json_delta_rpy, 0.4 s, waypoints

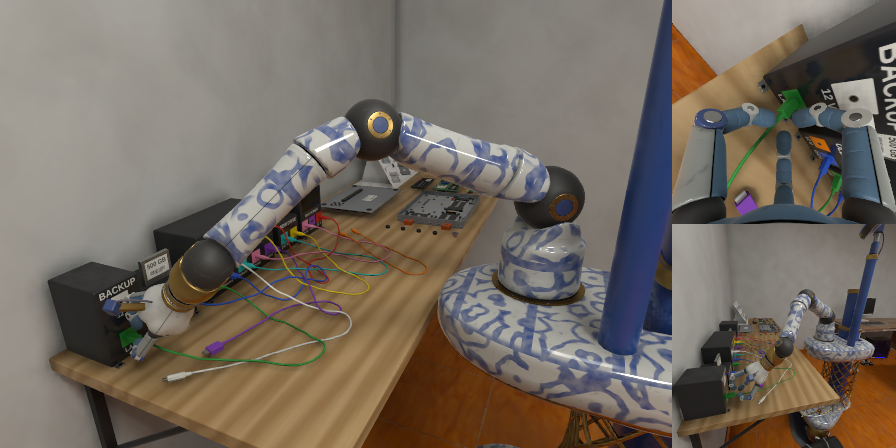R 672 396 50, 73 0 -68, 34 -87 36, 20, tips 0 -18 133, 16 9 132, -15 9 132. Base. Camera 41 841 494, 43 -83 -34, -89 -45 -4

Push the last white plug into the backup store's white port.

{"arm": {"position": {"x": -29.2, "y": 0.0, "z": 22.1}, "rotation": {"roll": 0.0, "pitch": 0.6, "yaw": 0.0}, "thumb": {"thumb_x": 0.0, "thumb_y": 0.6, "thumb_z": 0.0}, "index": {"index_x": -1.0, "index_y": 0.0, "index_z": 0.0}, "middle": {"middle_x": -0.9, "middle_y": 0.1, "middle_z": 0.2}}, "base": {"forward": -0.5, "left": 0.1, "turn_left": 0.0}}
